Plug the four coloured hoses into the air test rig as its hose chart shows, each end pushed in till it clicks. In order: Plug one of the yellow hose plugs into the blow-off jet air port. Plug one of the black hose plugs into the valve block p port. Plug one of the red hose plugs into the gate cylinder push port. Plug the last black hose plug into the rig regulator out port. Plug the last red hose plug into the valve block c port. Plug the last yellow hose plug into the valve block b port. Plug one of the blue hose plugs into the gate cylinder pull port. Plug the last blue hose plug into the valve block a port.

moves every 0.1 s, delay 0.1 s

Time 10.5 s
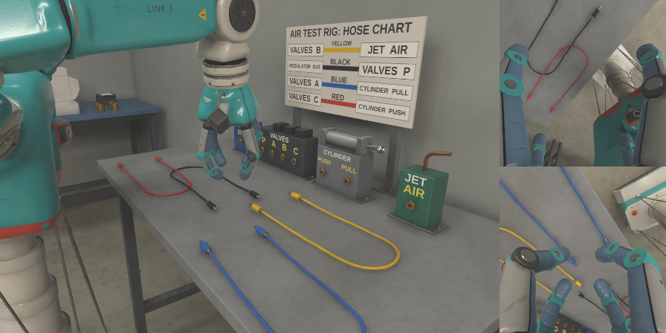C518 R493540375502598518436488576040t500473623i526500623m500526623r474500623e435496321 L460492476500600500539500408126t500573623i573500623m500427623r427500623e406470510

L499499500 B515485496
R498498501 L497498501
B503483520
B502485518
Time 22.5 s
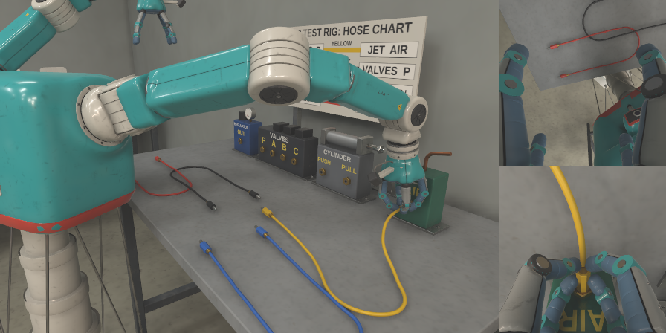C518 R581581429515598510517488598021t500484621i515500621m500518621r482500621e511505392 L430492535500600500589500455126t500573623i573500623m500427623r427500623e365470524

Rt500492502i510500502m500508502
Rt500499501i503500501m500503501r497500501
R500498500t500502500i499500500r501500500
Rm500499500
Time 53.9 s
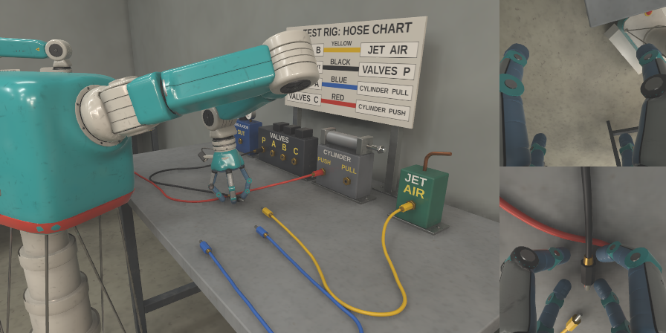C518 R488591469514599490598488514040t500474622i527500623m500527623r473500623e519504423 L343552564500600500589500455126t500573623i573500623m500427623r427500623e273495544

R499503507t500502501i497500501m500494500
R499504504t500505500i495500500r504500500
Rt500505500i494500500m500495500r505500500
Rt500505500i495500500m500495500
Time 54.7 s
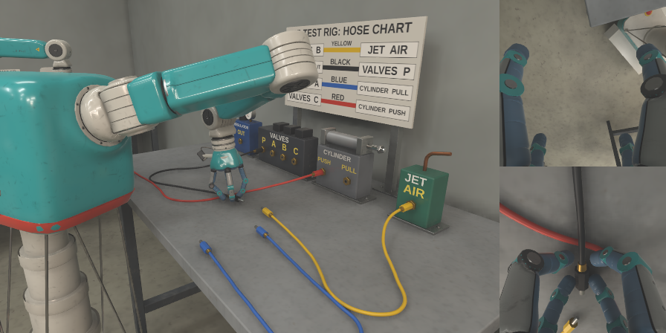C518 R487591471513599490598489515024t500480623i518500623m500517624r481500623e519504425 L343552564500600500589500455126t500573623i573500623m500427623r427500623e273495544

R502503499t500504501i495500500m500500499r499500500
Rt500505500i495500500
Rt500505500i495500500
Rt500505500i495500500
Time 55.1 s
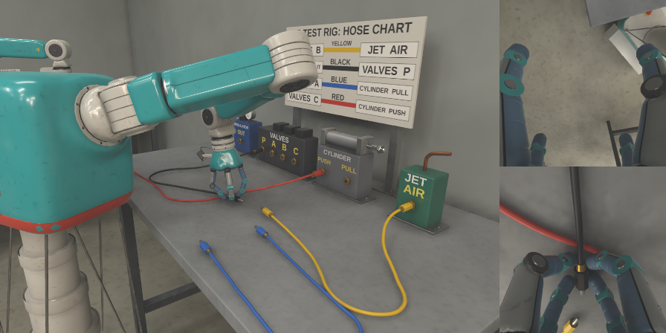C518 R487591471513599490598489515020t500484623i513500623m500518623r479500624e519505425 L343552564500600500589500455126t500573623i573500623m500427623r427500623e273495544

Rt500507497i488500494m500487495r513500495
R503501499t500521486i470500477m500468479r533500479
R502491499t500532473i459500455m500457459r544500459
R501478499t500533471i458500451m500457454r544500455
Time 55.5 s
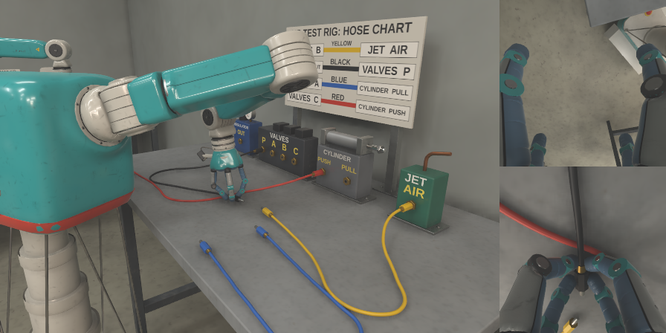C518 R488591471513599490598488515014t500487622i510500622m500514622r483500623e519504424 L343552564500600500589500455126t500573623i573500623m500427623r427500623e273496544

R499464499t500530475i460500457m500459459r542500460
R499457499t500525482i464500467m500464469r538500469
R499459500t500523484i467500471m500466473r535500473
R499464500t500526480i464500465m500463467r539500467
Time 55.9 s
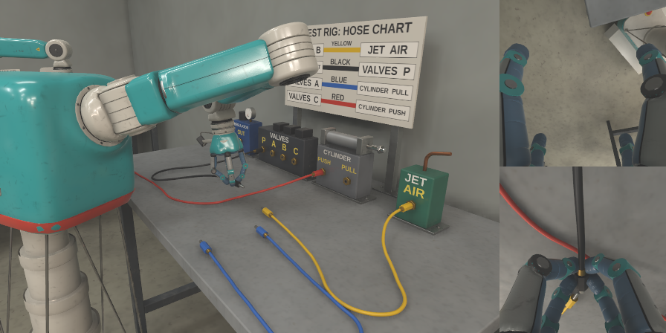C518 R488576471514599490598488515012t500488621i509500622m500514622r483500622e517499418 L343552564500600500589500455126t500573623i573500623m500427623r427500623e273495544

R500472499t500525481i464500466m500463468r538500468
R500480499t500523484i466500471m500466473r535500473
R500489499
R500496500
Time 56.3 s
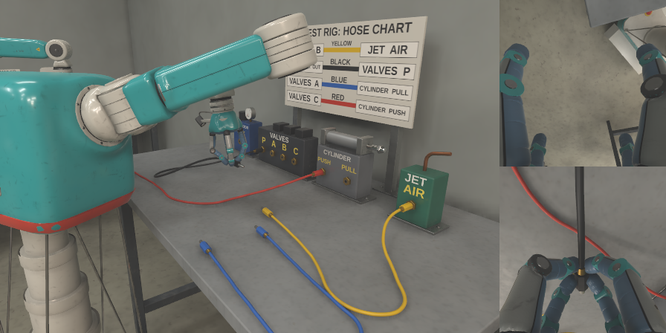C518 R488565471514598490598488515013t500488621i509500622m500514622r483500622e516497415 L343552564500600500589500455126t500573623i573500623m500427623r427500623e273495544

hold
hold
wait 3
R499500499
hold
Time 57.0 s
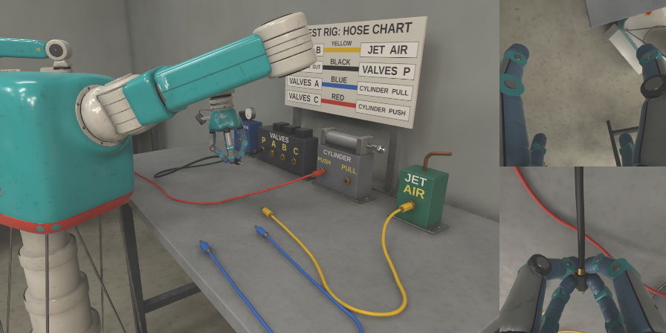C518 R488565471514598490598488515013t500488621i509500622m500514622r483500622e516497415 L343552564500600500589500455126t500573623i573500623m500427623r427500623e273495544

hold
hold
B500500504
B500500516
B499500534
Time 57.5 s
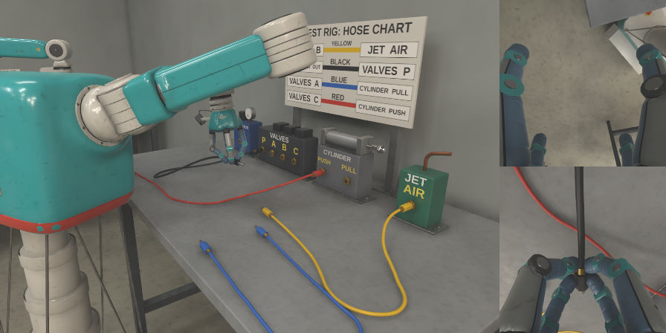C518 R488566472514598490598488515013t500488621i509500622m500514622r483500622e517497417 L343552564500600500589500455126t500573623i573500623m500427623r427500623e272495542

R499498500 L498499499 B498501550
B498502560
R500499501 L499499500500499500500 B499503566
R500499501500499501500 B499505567
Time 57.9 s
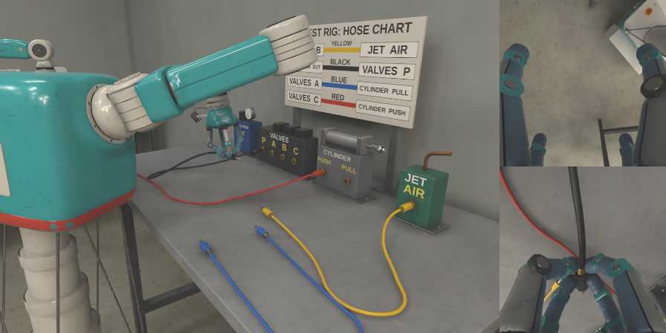C518 R483565486515598492595488529013t500488621i509500622m500514622r483500622e520497439 L327552556500600500595500469126t500573623i573500623m500427623r427500623e259496523

B499507561
R500499499500500500500 B499509550
B499511535
L501499500 B499512517
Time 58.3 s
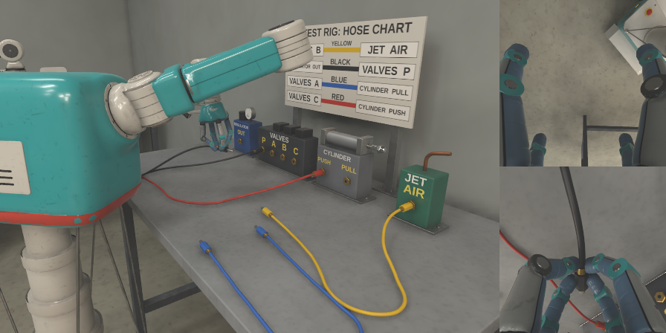C518 R477565503516599494589488545013t500488621i509500622m500514622r483500622e521497459 L311552546500600500599500485126t500573623i573500623m500427623r427500623e250496505

hold
R501499498 L501498499500501500500
hold
L500499499
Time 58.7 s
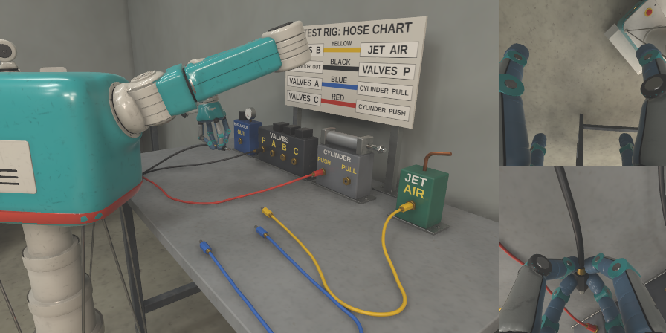C518 R476566504516599495588488546013t500488621i509500622m500514622r483500622e521497460 L310552545500600500599500486126t500573623i573500623m500427623r427500623e250495504

hold
hold
hold
R497500515500498500500 B500500500
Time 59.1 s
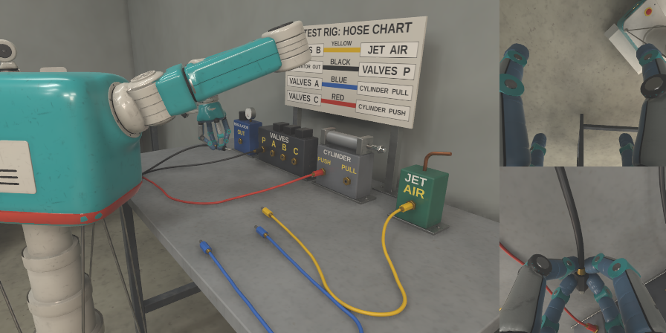C518 R476566504516599495588488546013t500488621i509500622m500514622r483500622e521497460 L310552545500600500599500486126t500573623i573500623m500427623r427500623e250496504

R494502533500495500500
R491504548500488500500
R491505554501482499500
R491504555501477499500
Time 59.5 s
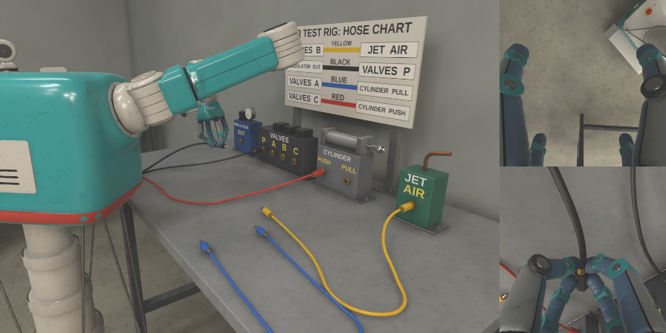C518 R473567520517599496581489557013t500488621i509500622m500514622r483500622e516497477 L310552546500600500599500486126t500573623i573500623m500427623r427500623e250496504

R490504554501474500500t500526480i463500465m500462467r539500467e480503539
R490504555501473500500t500529476i461500458m500460461r541500461
R491504554501473499500t500531473i459500453m500458456r543500456
R494507554501474499500
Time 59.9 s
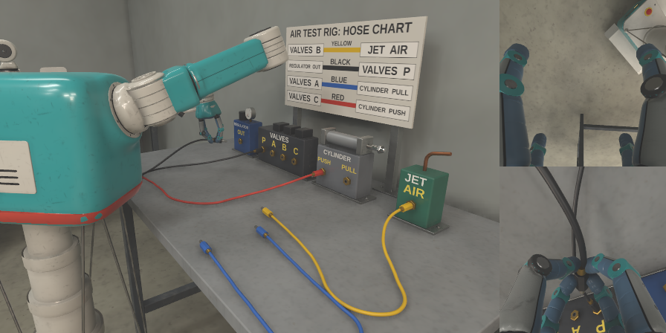C518 R469570544517599503555489583012t500488621i509500622m500514622r483500622e508500493 L310552545500600500599500486126t500573623i573500623m500427623r427500623e250496504

R498510554501475499500
R506514547501480500500i460500454
R513518537501486500500e488514517
R516517524501493500500
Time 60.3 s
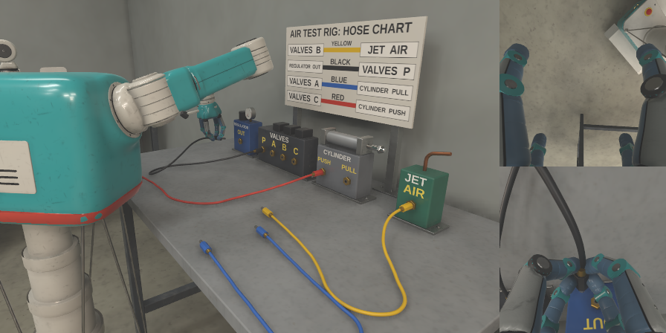C518 R469576566515599508525489596012t500489621i508500621m500514622r483500622e501507503 L310552546500600500599500486126t500573623i573500623m500427623r427500623e250496504

R514513513
R509507505501499499500t500529476i461500458m500459460r542500460
Rt500524482i465500468m500464469r538500469
R500498499501500500500t500522484i467500472m500466473r535500473
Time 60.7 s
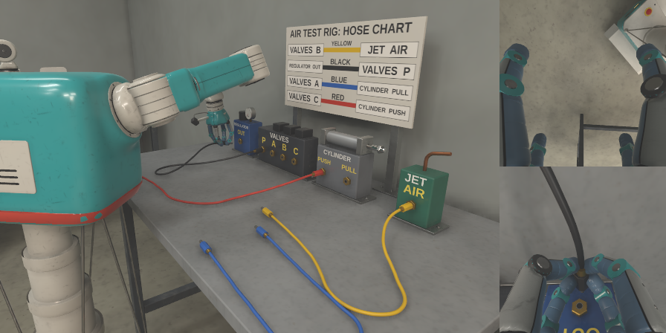C518 R474581571515598509521488597012t500489621i509500621m500514622r483500622e500509505 L310552545500600500599500486126t500573623i573500623m500427623r427500623e250495504

hold
Rt500523484i467500471
R504500500503500496500
R508501501505500491500
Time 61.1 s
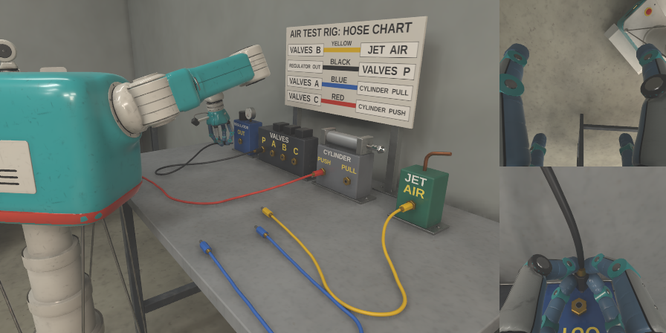C518 R474581571515598510521487597012t500488621i509500622m500514622r483500622e500509504 L310552545500600500599500486126t500573623i573500623m500427623r427500623e250495504

R509500501506500490500
R508500502506499491500
R507500502504499494500
R505499502
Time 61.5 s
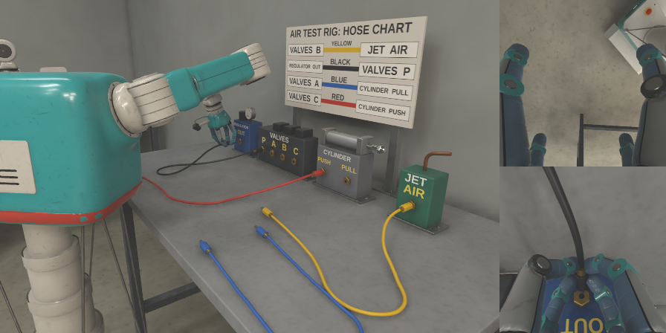C518 R479582573528594519517476596012t500488621i509500622m500514622r483500622e500508504 L310552545500600500599500486126t500573623i573500623m500427623r427500623e250495504

R505498502
R506499503
R507499504
R508498504
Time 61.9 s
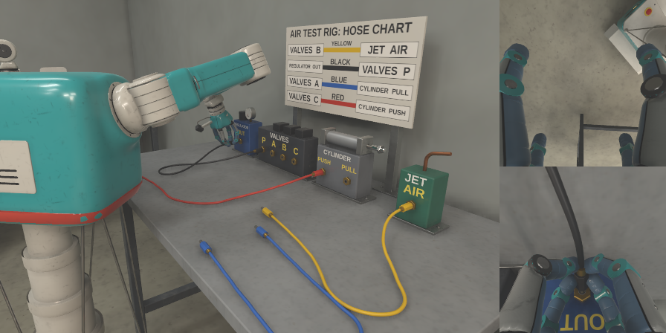C518 R481582574529594519517475595012t500488621i509500622m500514622r483500622e500509504 L310552545500600500599500486126t500573623i573500623m500427623r427500623e250495504

R511498506t500525482i465500468m500464470r537500470
R514499508t500527478i462500462m500461464r540500464
R513499507t500530475i460500457m500459459r543500459
R514498508501501499500t500531473i459500453m500458456r544500456
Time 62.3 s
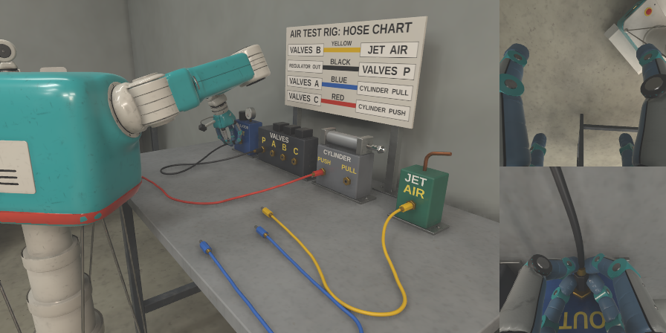C518 R483582576528594519517476596012t500488621i509500622m500514622r483500622e500510504 L309552545500600500599500486126t500573623i573500623m500427623r427500623e250495504

R513499507i460500454
R510499506
R507499503
R503499500
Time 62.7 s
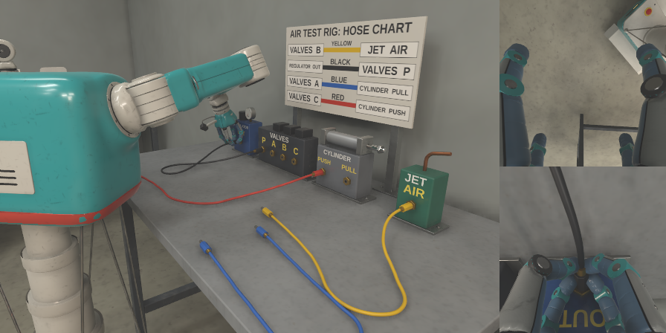C518 R484582576528594518517476596012t500489621i509500621m500514622r483500622e500510504 L309552545500600500599500486126t500573623i573500623m500427623r427500623e250495504

R499499498
R497499497
R497499497
hold
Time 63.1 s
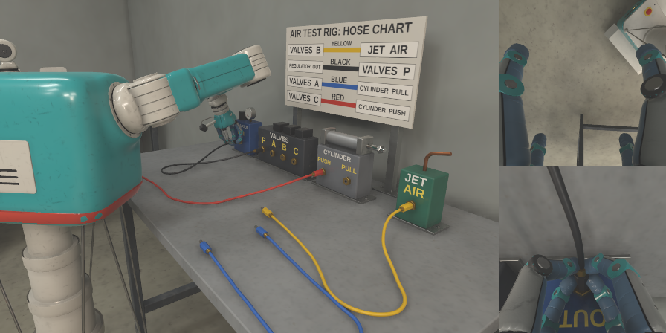C518 R484582576530594520517475595011t500489621i508500621m500514622r483500622e501509504 L310552546500600500599500486126t500573623i573500623m500427623r427500623e250495504

hold
Rt500527477i463500461m500461462r541500462
Rt500512491i480500483m500476483r526500483
Rt500492500i507500499m500502498r501500498
Rt500485502i518500502m500513501r490500501
Rt500484502i520500502m500514501r489500500
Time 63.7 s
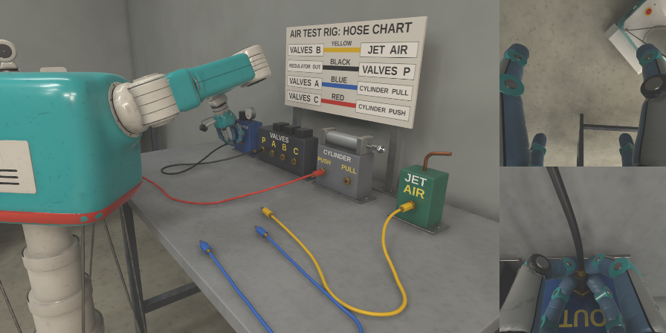C518 R484582576530594519517475595017t500485621i511500621m500516621r482500622e501509504 L310552546500600500599500486126t500573623i573500623m500427623r427500623e250495504

Rt500488502m500513502r489500501
Rt500496501i507500501m500505501r495500501
Ri501500500r499500500
Rt500502500m500498500r502500500
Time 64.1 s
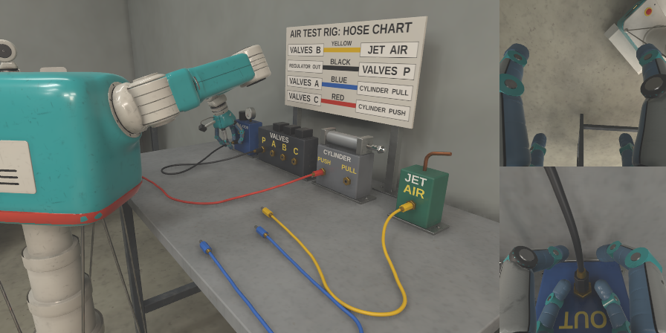C518 R483582575529594519517475595041t500473623i528500623m500527623r473500623e501509504 L310552545500600500599500486126t500573623i573500623m500427623r427500623e250495504

Rt500501500
Ri499500500m500499500
R499498499
R495491496
R488477492500499500500
R478468486500493500500e501480493
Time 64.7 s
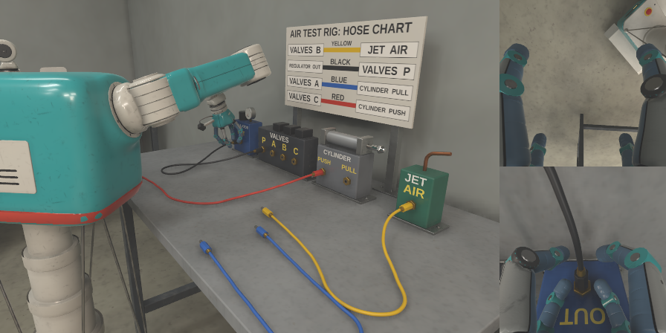C518 R481578574529594519517475595040t500473623i527500623m500527623r473500623e501507503 L310552546500600500599500486126t500573623i573500623m500427623r427500623e250496504

R465468480499484501500e501478491
R456476477498477502500e501484493
R452487477497473502500e499491497
R452496478497471502500e497495501
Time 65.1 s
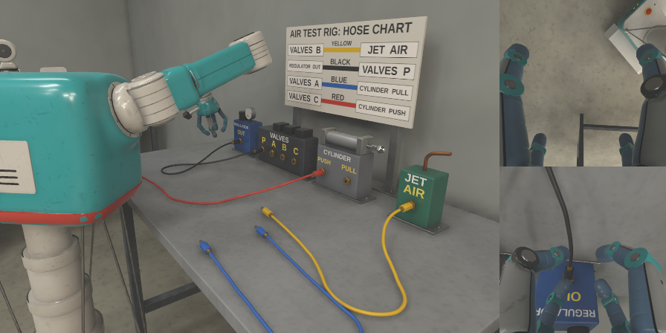C518 R463568565520595525487477597040t500473623i527500623m500527623r473500623e501500500 L310552545500600500599500486126t500573623i573500623m500427623r427500623e250495504

R452501478497470502500
R453501479497470501500
R454502479497469501500
R454502480497469501500
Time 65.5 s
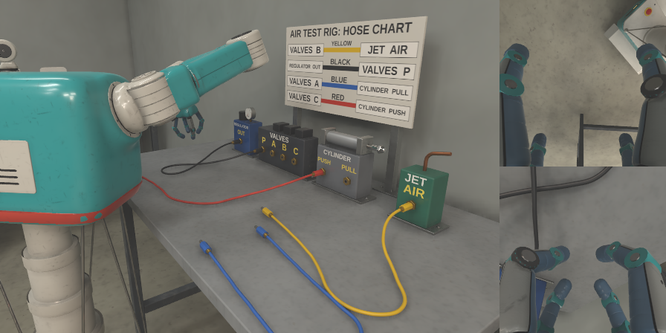C518 R443569556506596526446481582040t500473623i527500623m500527623r473500623e498500503 L310552545500600500599500486126t500573623i573500623m500427623r427500623e250495504

R455502480497469500500
R454501480497469500500e481499514
R453502480496470500500
R452503479497471499500
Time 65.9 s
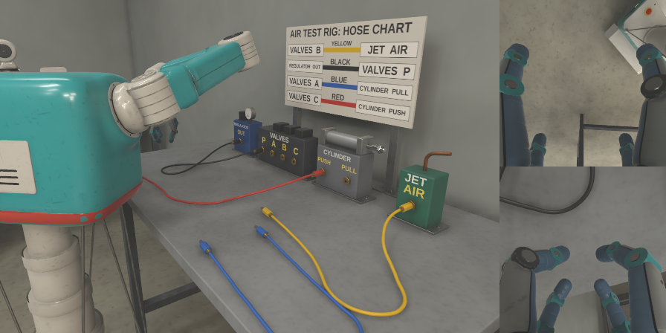C518 R423570548495598522415484550040t500473623i527500623m500527623r473500623e491500509 L310552545500600500599500486126t500573623i573500623m500427623r427500623e250496504

R451506478497472499500
R453509479497474499500
R457513481498479499500
R466514484499485499500
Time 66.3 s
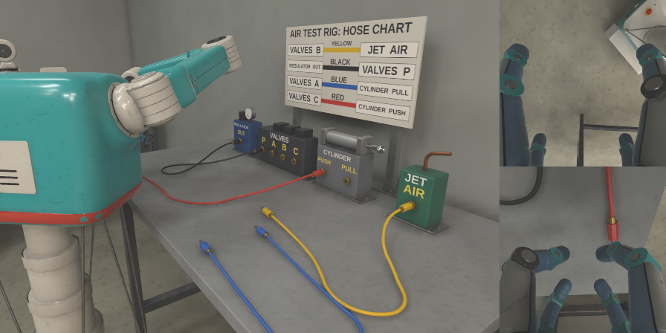C518 R403575539490598514402487516040t500473623i527500623m500527623r473500623e477504517 L310552545500600500599500486126t500573623i573500623m500427623r427500623e250496504

R476513489e477506510
R486509493500498500500
R494503497
hold
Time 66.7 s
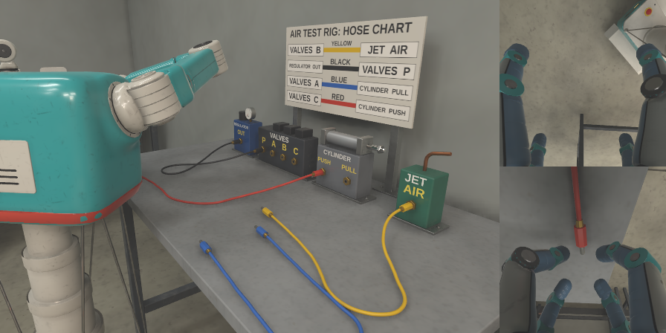C518 R396579536489599513401488509040t500473623i527500623m500527623r473500623e471505520 L310552545500600500599500486126t500573623i573500623m500427623r427500623e250495504

hold
hold
hold
R505506494500497500500
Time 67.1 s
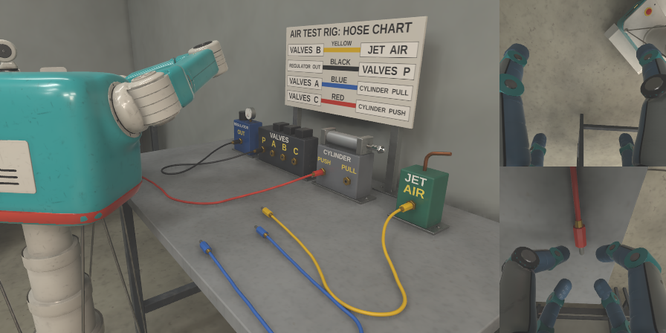C518 R396579536489599513401488509040t500473623i527500623m500527623r473500623e471505520 L310552545500600500599500486126t500573623i573500623m500427623r427500623e250495504

R510515490500495500500
R511521491500495500500
R507522494500496500500
R503520497500497500500
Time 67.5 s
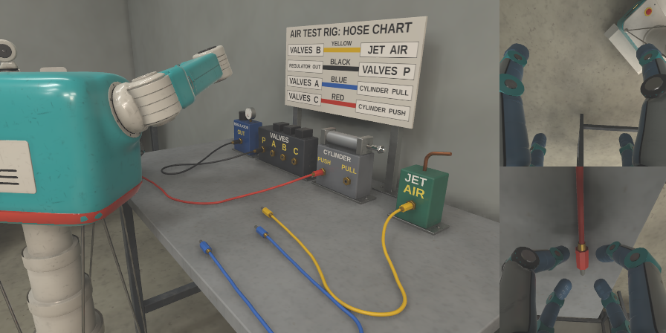C518 R399587533488599512401488503040t500473623i527500623m500527623r473500623e474510520 L310552545500600500599500486126t500573623i573500623m500427623r427500623e250495504

R501515498t500504500i496500500m500496500r504500500
R500508499t500505500m500495500r505500500
Ri495500500m500495500
R499504499500500500500t500504500i496500500m500495500r505500500
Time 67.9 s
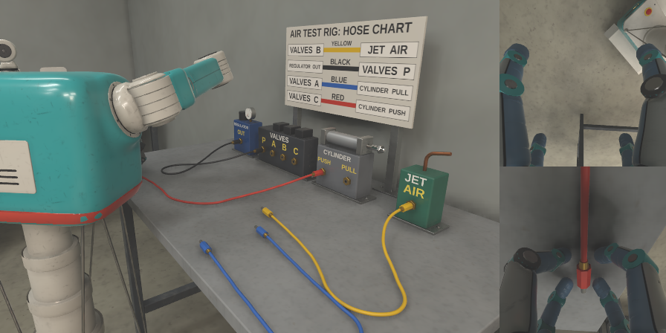C518 R400591532488599512401488501034t500476623i524500623m500523623r477500623e474513521 L310552545500600500599500486126t500573623i573500623m500427623r427500623e250495504

Rt500504500i496500500m500495500r505500500
Rt500504500i496500500m500495500r505500500
Rt500504500i496500500m500495500r505500500
Rt500504500i496500500m500495500r505500500
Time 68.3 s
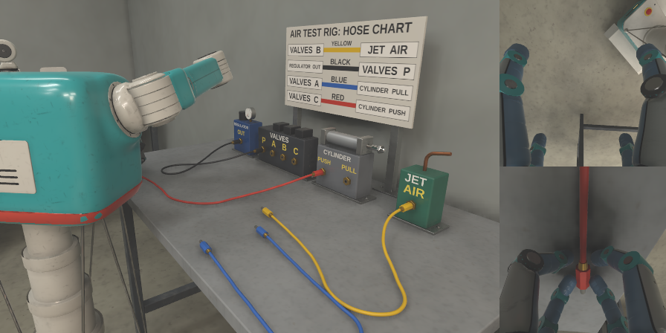C518 R400591532489599513401489501026t500479623i519500623m500519623r482500623e474513521 L310552545500600500599500486126t500573623i573500623m500427623r427500623e250495504

Ri496500501m500500499r500500499
Rt500504500i496500500m500500499r499500499
Ri496500500
R499502500t500503501i496500500
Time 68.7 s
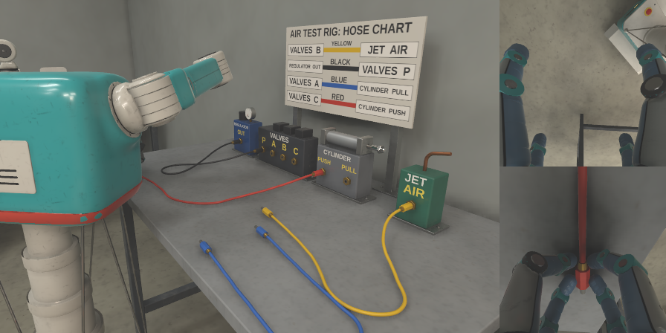C518 R400591532489599512401488501021t500484622i515500623m500519623r481500623e474513521 L310552545500600500599500486126t500573623i573500623m500427623r427500623e250495504

Rt500503501i496500500
R499499500t500501501i501500500
R499485500500502501500t500512493i481500488m500480489r520500490
R502467499500505501500t500524482i465500470m500464472r536500473e505479494
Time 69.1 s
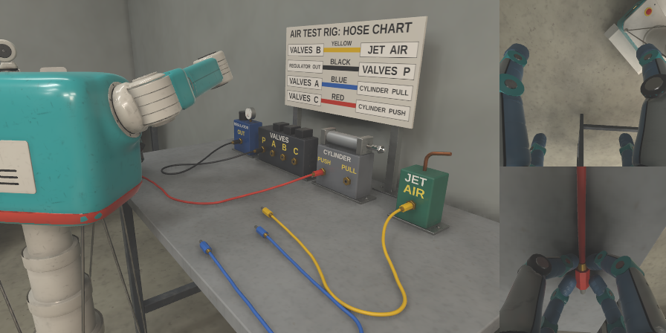C518 R400589532488599512401488502017t500486623i513500622m500516622r483500622e474512520 L310552546500600500599500486126t500573623i573500623m500427623r427500623e250495504

R517455496500511500500t500533471i457500453m500457456r543500457e519468486
R532455494500516500500t500529476i461500460m500458460r542500461e532468478
R547469492500520501500t500524482i466500470m500463469r537500469
R556485491500523500500t500524481i465500468m500462467r538500467
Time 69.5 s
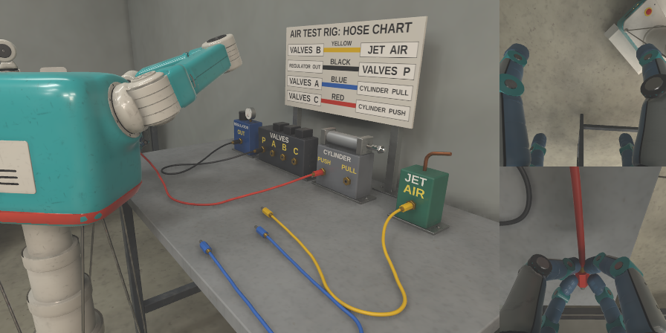C518 R412573531491598515404487524013t500489621i510500621m500516622r484500623e486500512 L310552545500600500599500486126t500573623i573500623m500427623r427500623e250496504

R560495490500524500500t500527478i462500463m500459461r541500461
R561499490499525500500i463500463m500460462r540500462
R560499490499526500500t500522484i468500473m500465471r535500471
R559499491500527500500t500521485i468500474m500465472r535500472e536498454
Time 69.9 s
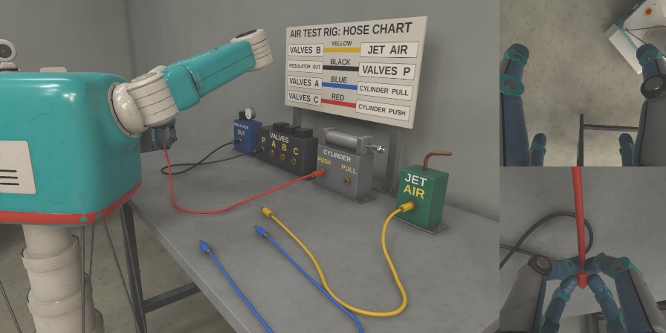C518 R438572527497598517419487558014t500489621i510500621m500516622r483500623e506499494 L310552545500600500599500486126t500573623i573500623m500427623r427500623e250496504

R558500489500527500500e531498452
R557499486500527500500
R557499483500527500500
R556499480500527499500
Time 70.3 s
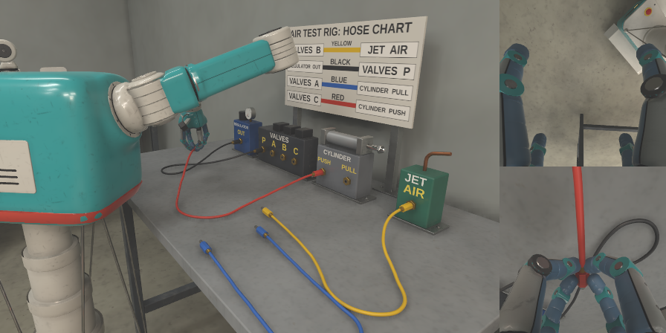C518 R464572521504598517449487585014t500489621i510500621m500516622r483500623e519499472 L310552545500600500599500486126t500573623i573500623m500427623r427500623e250495504

R555500476499526500500
R554499474499526500500
R555499472500525500500
R555500472500524500500
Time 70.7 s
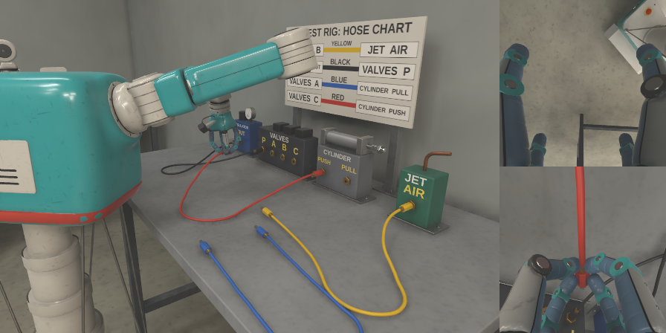C518 R487572511510598514485487598014t500489621i510500621m500516622r483500623e524501446 L310552545500600500599500486126t500573623i573500623m500427623r427500623e250495504

R557503475500523499500
R557506481500520499500
R552511492500516500500e497504481
R543516502500512500500
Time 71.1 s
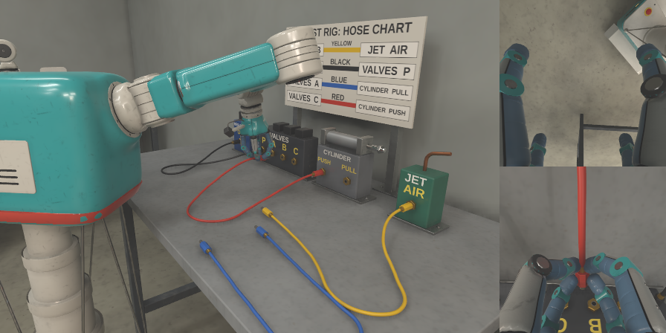C518 R511575503514599511514487598014t500489621i510500621m500516622r483500623e522502430 L310552545500600500599500486126t500573623i573500623m500427623r427500623e250495504

R531515508
R520512508500502499500
R509506505i468500473
hold
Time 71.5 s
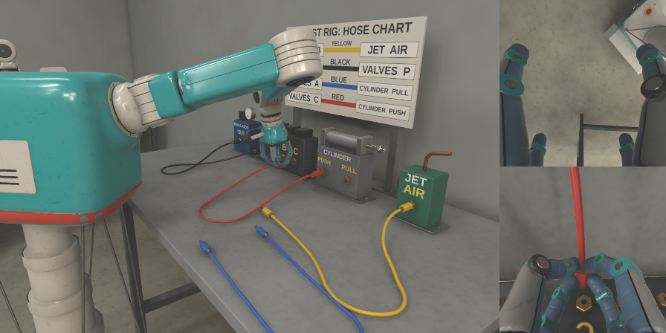C518 R521581506515598510520487597014t500489621i510500621m500516622r483500623e523503433 L310552545500600500599500486126t500573623i573500623m500427623r427500623e250495504

hold
hold
hold
R503498502505500492500
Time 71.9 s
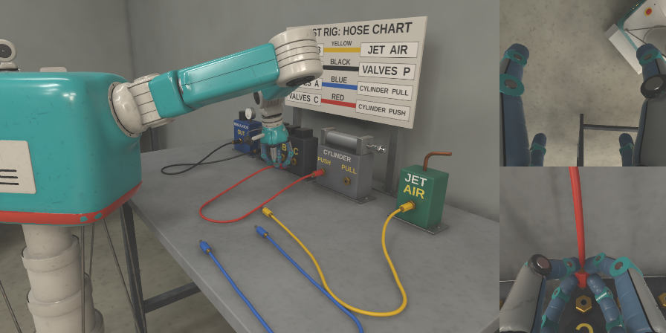C518 R520581506515598510520487597014t500489621i510500621m500516622r483500623e523503433 L310552545500600500599500486126t500573623i573500623m500427623r427500623e250495504

R506498504509501485500
R505497504507501488500
R504498504
R505499503
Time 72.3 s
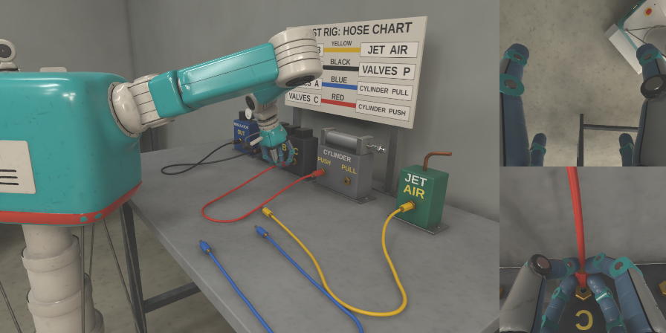C518 R523581508530594518518476595014t500489621i510500621m500516622r483500623e523502433 L310552545500600500599500486126t500573623i573500623m500427623r427500623e250495504

R506499503
R506498504
R509499506t500525481i465500468m500462467r538500467
R512499507t500527478i462500462m500459461r541500461
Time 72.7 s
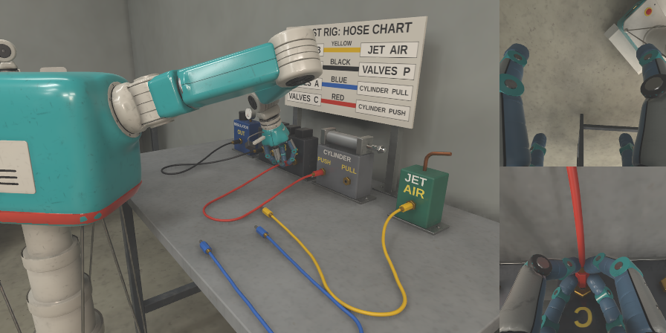C518 R525580510529594518518476595014t500489621i510500621m500516622r483500623e523502434 L309552545500600500599500486126t500573623i573500623m500427623r427500623e250495504

R512500507t500529474i460500456m500457455r543500455
R514499508501500499500
R516500509
R513499508i461500457m500457456
